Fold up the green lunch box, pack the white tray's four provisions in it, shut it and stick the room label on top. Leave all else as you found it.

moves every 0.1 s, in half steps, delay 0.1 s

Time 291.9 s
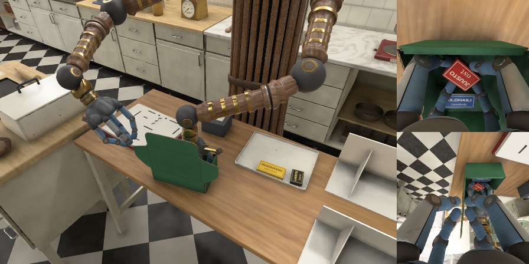C540 R430663434558579478577456546020t500480679i520500679m500519679r480500679e409584551 L489711435505600498542496409050t500534678i545501680m500465679r459502680e585608447

Lt500502500i502500500m500498500r498500500
Lt500503500i502500500m500497500r498500500
Lt500511500i508499499m500490500r492499499
Lt500511501i506499499m500490500r494499499
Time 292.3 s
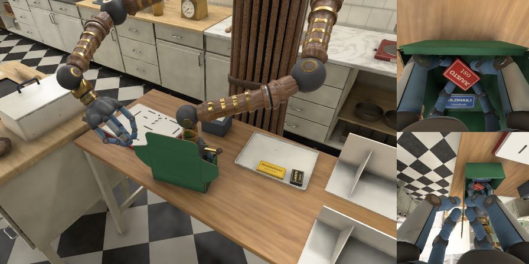C540 R430663434557579478577456546020t500480679i520500679m500519679r480500679e409584551 L489710435505600498542496409055t500537678i547501680m500462679r456502680e585608447

Lt500509501i503499499r497499499
Li498500500r500499500
Lt500503500i496500500
Lt500502500
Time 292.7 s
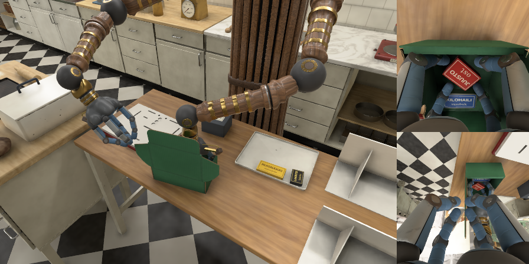C540 R430663434558579478577456546020t500480679i520500679m500519679r480500679e409584551 L489710435505600498542496409074t500547679i551500679m500453679r452500679e585608447

hold
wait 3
L504496500
Lt500501501
hold
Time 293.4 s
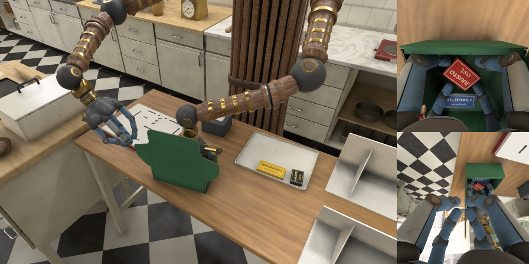C540 R430663434558579478577456546020t500480679i520500679m500519679r480500679e409584551 L489710435505600498542496409076t500548679i548500679m500453679r452500679e585608447

hold
L504476502
L503454503t500499500
L503438503t500499499e503472484
L507430508t500501499i502500500m500497500r498500500e506468481
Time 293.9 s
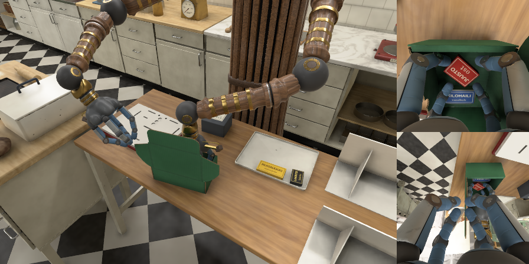C540 R430663434558579478577456546020t500480679i520500679m500519679r480500679e409584551 L489705435505600498542496409077t500549680i548500679m500453679r452500679e587606445

L523426508t500508500i508500500m500492500r492500500e523470478
L542434508t500512500i512500500m500488500r488500500e541478477
L574458502502502501500m500490500e567490478
L599486499502504501500e590502481
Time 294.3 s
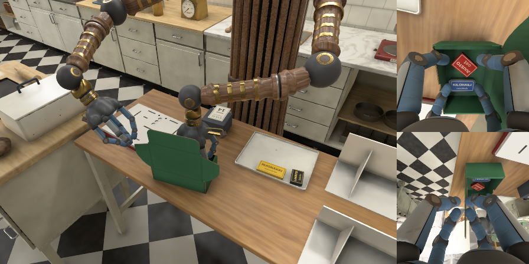C540 R430663434558579478577456546020t500480679i520500679m500519679r480500679e409584551 L492692436504600497542496409085t500553679i552500679m500448679r448500679e594600440

L610500499503504499500e600508488
L611504502503506499500e599508494
L610506504502506501500e601504499
L610506504502506501500
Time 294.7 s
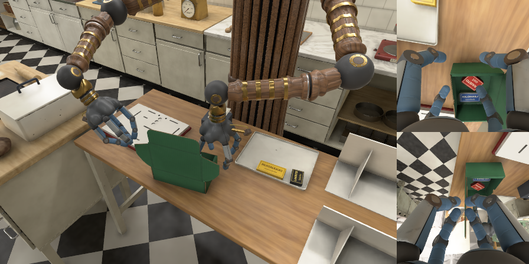C540 R430662434558579478577456546020t500480679i520500679m500519679r480500679e409584551 L516689437503600498539497408100t500560679i560500679m500440679r440500679e617601437

L610504504503506499500
L610506504503506499500
L610506504502506501500
L608504503502504501500e600488521
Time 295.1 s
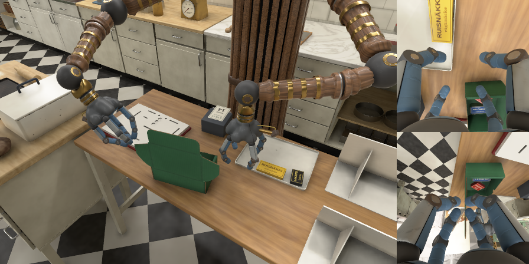C540 R430662434558579478577456546020t500480679i520500679m500519679r480500679e409584551 L536690437502600498535498406101t500560679i560500679m500440679r440500679e641601439

L604504503502504501500e593482522
L597504504503506499500
L573504504503504499500
L549502502
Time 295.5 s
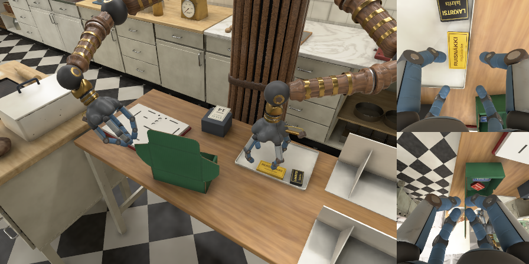C540 R430662434557579478577457546020t500480679i520500679m500519679r480500679e409584551 L562691438500600499531499405101t500560679i560500679m500440679r440500679e664598445

L523500502
hold
hold
hold
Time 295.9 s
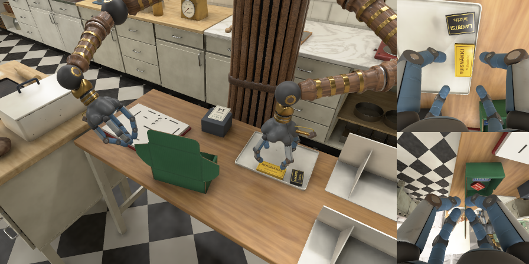C540 R430662434557579478577457546020t500480679i520500679m500519679r480500679e409584551 L568692438500600500530500405101t500560679i560500679m500440679r440500679e670597448

hold
L504498502
L502512501499502502500
L500536500501504503500
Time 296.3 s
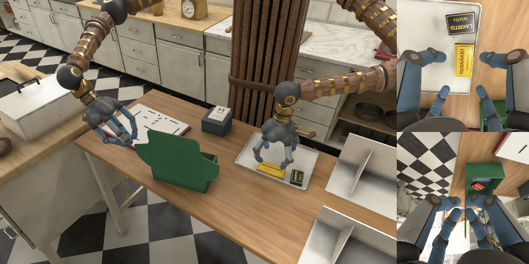C540 R430662434557579478577457546020t500480679i520500679m500519679r480500679e409584551 L568692438500600500530499405101t500560679i560500679m500440679r440500679e669597448

L500550500502504501500
L500552500500504500500
L500548500
L502540501
